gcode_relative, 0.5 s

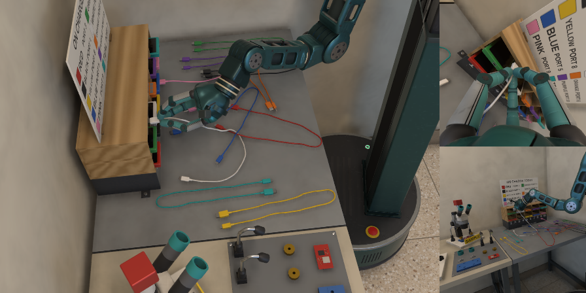R 536 335 197, 92 21 -34, 36 -80 47, 2, tips 0 -9 155, 8 5 153, -8 5 153. Base. Camera 245 1081 1058, 13 -61 -78, -99 -14 -6

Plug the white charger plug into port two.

G91 G1 X-17.7 Y-6.3 Z-48.6 A1.2 B-1.5 C1.1 S0.2
M100 (thumb) 0.0 1.7 -2.6
M100 (index) -2.2 -1.1 -1.4
M100 (middle) 2.4 -0.9 -1.4
